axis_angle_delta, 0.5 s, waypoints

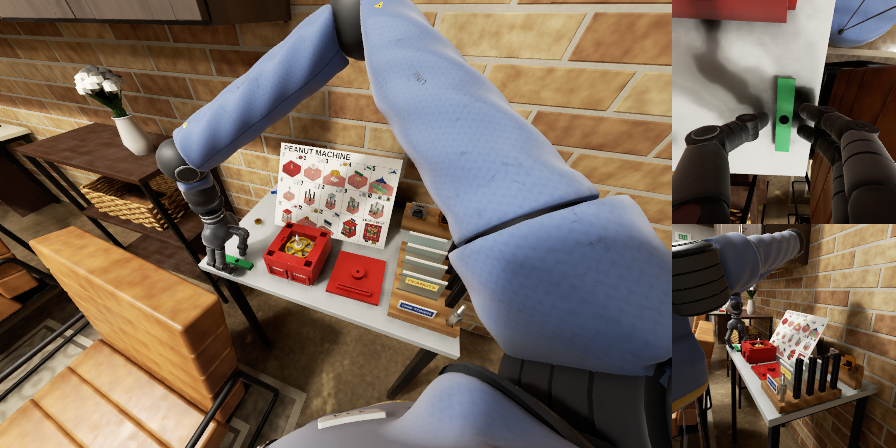R 655 134 -2, 0 -1 -100, -78 63 0, 38, tips 0 -31 176, 15 29 178, -15 29 178. Base. Head -19 43. Camera 135 -28 575, 68 -23 -69, -32 -95 0

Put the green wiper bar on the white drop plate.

position: 0.0 0.0 -0.7; rotation: 0.66 -0.75 -0.01 0.1; gripper: 3.3; thumb: 0.0 0.4 0.0; index: 0.0 -0.3 0.0; middle: 0.0 -0.3 0.0
base: 0.0 0.0 0.0
